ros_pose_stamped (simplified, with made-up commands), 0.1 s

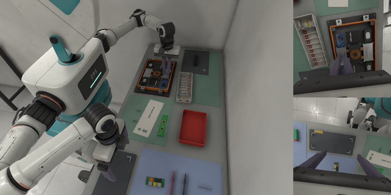R 343 -262 907, 1 1 -100, -3 100 1, 128. L 394 313 843, 0 -1 -100, -100 -3 0, 13. Base. Camera 545 -468 1519, -23 62 -75, 96 28 -6
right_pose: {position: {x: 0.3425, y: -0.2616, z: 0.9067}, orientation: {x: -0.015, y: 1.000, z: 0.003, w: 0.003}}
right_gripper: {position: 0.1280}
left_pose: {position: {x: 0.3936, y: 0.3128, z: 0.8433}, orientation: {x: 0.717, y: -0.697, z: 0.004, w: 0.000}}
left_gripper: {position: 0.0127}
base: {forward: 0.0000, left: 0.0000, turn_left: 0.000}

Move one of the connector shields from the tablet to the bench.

right_pose: {position: {x: 0.3430, y: -0.2613, z: 0.9065}, orientation: {x: -0.015, y: 1.000, z: 0.003, w: 0.003}}
left_pose: {position: {x: 0.3957, y: 0.3048, z: 0.8583}, orientation: {x: 0.717, y: -0.697, z: 0.003, w: 0.001}}
left_gripper: {position: 0.0000}
base: {forward: -0.0001, left: 0.0000, turn_left: 0.000}
